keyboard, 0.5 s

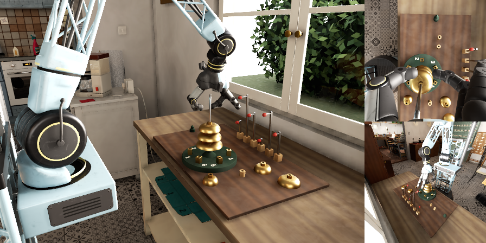R 89 320 1050, -14 93 34, 93 0 37, 32, tips 0 -29 158, 30 123 159, 0 26 160, -30 124 157. Base. Camera 529, -1 33 94, 100 2 0

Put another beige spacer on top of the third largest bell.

> a1 f49 w92 q9 l2
